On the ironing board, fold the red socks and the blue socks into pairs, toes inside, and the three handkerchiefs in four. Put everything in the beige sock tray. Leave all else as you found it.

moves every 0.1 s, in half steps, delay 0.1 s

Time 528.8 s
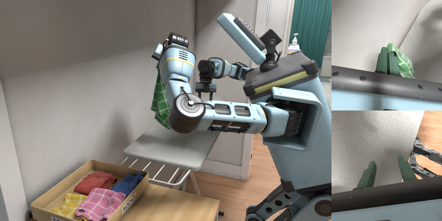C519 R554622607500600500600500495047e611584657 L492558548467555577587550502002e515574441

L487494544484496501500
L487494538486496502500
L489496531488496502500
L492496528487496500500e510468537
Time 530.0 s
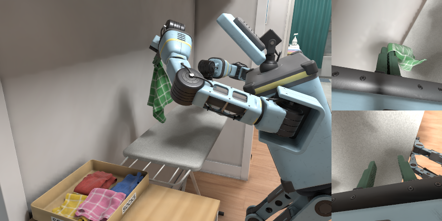C519 R554622607500600500600500495047e611584657 L488556562463570561586550496002e517559464

hold
hold
hold
hold
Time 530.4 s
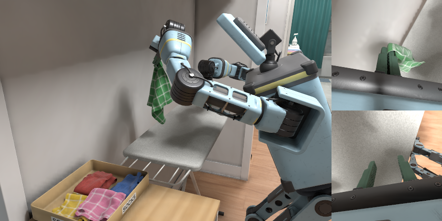C519 R554622607500600500600500495047e611584657 L488556563463570561586550496002e517559464

hold
hold
hold
hold
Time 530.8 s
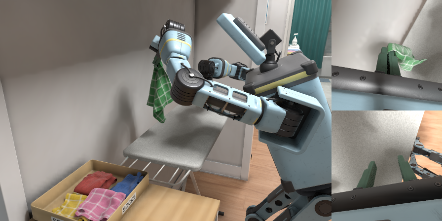C519 R554622607500600500600500495047e611584657 L488556563463570561586550496002e517559464

hold
hold
hold
hold
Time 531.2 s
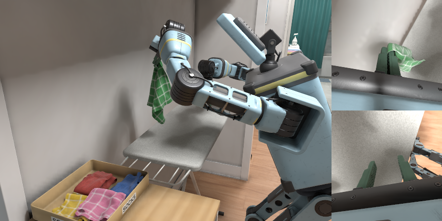C519 R554622607500600500600500495047e611584657 L488556562463570561586550496002e517559464

hold
hold
hold
hold
